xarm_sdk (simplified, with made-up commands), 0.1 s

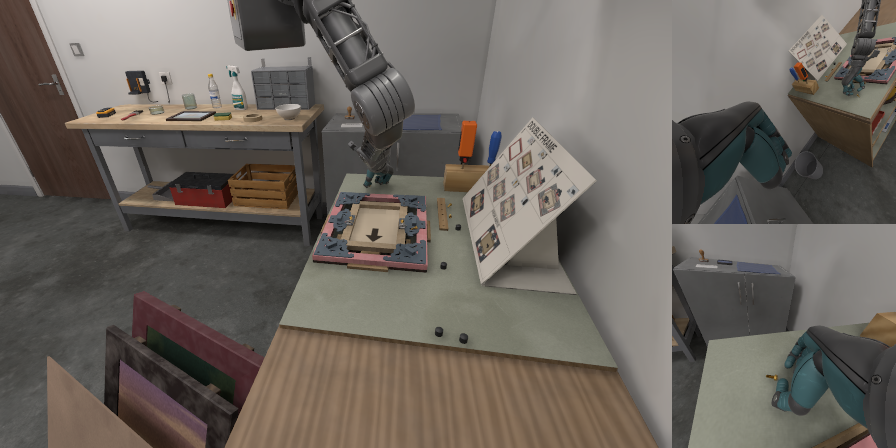R 287 -53 862, -17 37 -91, 91 42 0, 10, tips 18 29 106, 17 65 108, 6 44 74, -10 40 66. L 381 401 1246, 0 0 -100, -58 82 0, 0, tips 21 -44 80, 17 -48 125, 6 -44 75, -10 -40 66. Base. Camera -170 -1098 1392, 25 82 -52, 95 -31 -5
right.set_servo_cartesian([286.5, -52.8, 861.6, -179.9, -24.2, 114.7])
right.set_gripper_position(89)
right.move_thumb(17.6, 29.3, 106.0)
right.move_index(17.5, 65.2, 107.7)
right.move_middle(6.1, 43.5, 74.0)
right.move_ring(-10.4, 40.0, 65.7)
left.set_servo_cartesian([380.9, 400.9, 1245.7, -179.8, 0.0, -144.8])
left.set_gripper_position(0)
left.move_thumb(20.8, -43.8, 80.3)
left.move_index(17.2, -47.8, 124.5)
left.move_middle(6.3, -44.0, 74.7)
left.move_ring(-10.1, -40.0, 66.0)
base.move(0.0, 0.0, 0.0)

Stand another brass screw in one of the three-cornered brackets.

right.set_servo_cartesian([283.9, -48.8, 860.7, -179.9, -24.2, 116.5])
right.set_gripper_position(93)
right.move_thumb(18.0, 29.4, 106.6)
right.move_index(17.4, 64.8, 107.6)
right.move_middle(6.0, 43.7, 74.3)
right.move_ring(-10.4, 40.0, 65.8)
left.move_thumb(20.7, -44.6, 80.1)
left.move_index(17.1, -47.2, 124.5)
left.move_middle(6.5, -43.6, 75.2)
left.move_ring(-9.6, -39.6, 66.6)
